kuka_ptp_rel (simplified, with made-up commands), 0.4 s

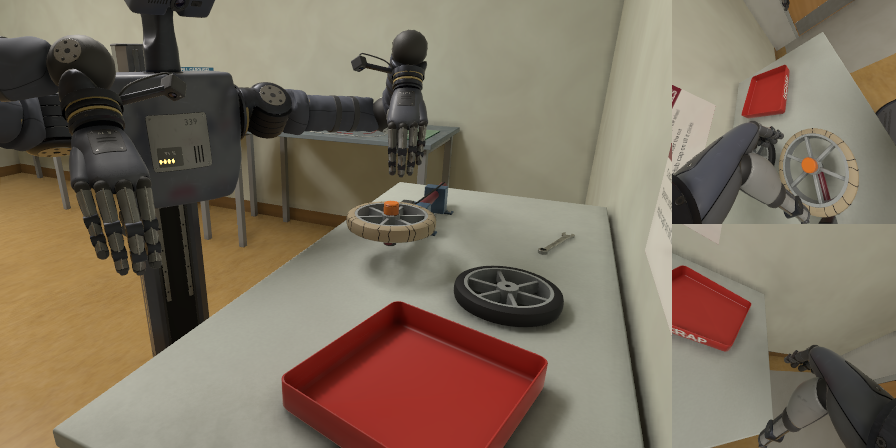R joints 116 47 -102 109 76 -74 65, 560 -180 221, 0 0 -100, 100 0 0, 96, tips 15 -12 123, 21 106 124, 4 106 125, -13 107 122, -28 104 102. L joints 47 81 -15 117 103 -94 -5, 394 358 229, -14 11 -98, -75 64 17, 96, tips 15 12 123, 21 -106 124, 4 -106 125, -13 -107 122, -28 -104 102. Torso joints 601. Base. Camera 1120 -264 434, -79 51 -35, 55 84 0

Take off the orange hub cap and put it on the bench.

R: PTP_REL {A1 -0.24, A2 0.07, A3 -0.16, A4 0.21, A5 -0.35, A6 0.22, A7 0.24}
L: PTP_REL {A1 16.01, A2 0.03, A3 -20.42, A4 -3.62, A5 7.14, A6 1.56, A7 -15.58}
SET_torso({t1 2.9})
